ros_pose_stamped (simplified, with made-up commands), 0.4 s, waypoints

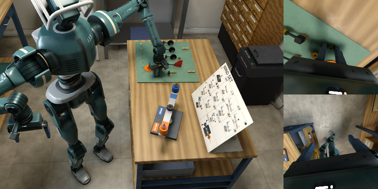R 258 -386 300, 0 -1 -100, -62 -78 1, 110. L 233 490 23, 1 0 -100, -49 -87 -1, 27. Base. Camera 931 -548 1182, -42 53 -74, 76 65 4
right_pose: {position: {x: 0.2577, y: -0.3864, z: 0.3003}, orientation: {x: 0.944, y: -0.330, z: 0.002, w: 0.004}}
right_gripper: {position: 0.1100}
left_pose: {position: {x: 0.2333, y: 0.4899, z: 0.0227}, orientation: {x: -0.967, y: 0.255, z: -0.005, w: 0.003}}
left_gripper: {position: 0.0273}
base: {forward: 0.0000, left: 0.0000, turn_left: 0.000}

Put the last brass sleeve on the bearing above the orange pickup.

right_pose: {position: {x: 0.2578, y: -0.3865, z: 0.3002}, orientation: {x: 0.944, y: -0.330, z: 0.002, w: 0.004}}
left_pose: {position: {x: 0.2333, y: 0.4895, z: 0.0212}, orientation: {x: -0.967, y: 0.255, z: -0.005, w: 0.003}}
left_gripper: {position: 0.0003}
base: {forward: -0.0001, left: 0.0001, turn_left: 0.000}
